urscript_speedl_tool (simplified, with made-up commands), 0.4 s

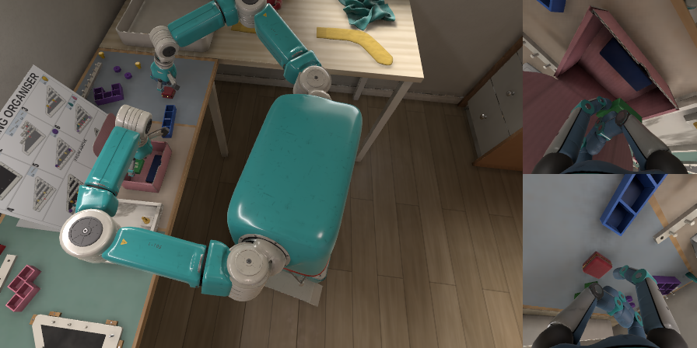R -364 769 758, -32 94 10, -93 -34 17, 0, tips 0 23 81, 15 0 123, 0 -4 96, -61 0 123. L -387 754 434, -34 94 4, 93 34 -13, 0, tips 0 -23 80, 6 0 123, 0 6 96, -53 0 123. Base. Camera 1602, 0 89 45, 100 0 0

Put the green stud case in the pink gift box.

right: speedl(in_tool([0.003, -0.035, 0.094, 0.00, 0.01, -0.01]), a=5)
right: rq_move(255)
right: set_thumb([0.000, 0.000, 0.000])
right: set_index([0.000, 0.000, 0.000])
right: set_middle([0.000, 0.000, 0.000])
right: set_ring([0.000, 0.000, 0.000])
left: speedl(in_tool([0.002, 0.018, 0.135, 0.00, -0.01, -0.02]), a=5)
left: rq_move(255)
left: set_thumb([0.000, 0.000, 0.000])
left: set_index([0.000, 0.000, 0.000])
left: set_middle([0.000, 0.000, 0.000])
left: set_ring([0.000, 0.000, 0.000])
set_base([0.000, 0.000, 0.000])
